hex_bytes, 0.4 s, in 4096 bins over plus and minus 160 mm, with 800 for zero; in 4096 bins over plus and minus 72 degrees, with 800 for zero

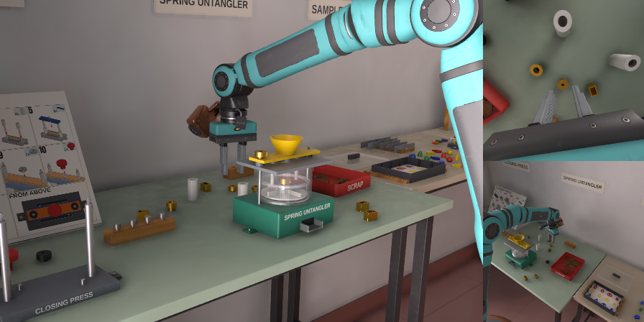R -16 338 1365, 0 100 0, -89 0 -45, 34. Camera 396, 0 23 97, 100 -2 0

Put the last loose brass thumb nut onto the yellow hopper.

8157FC9E1800800800B12
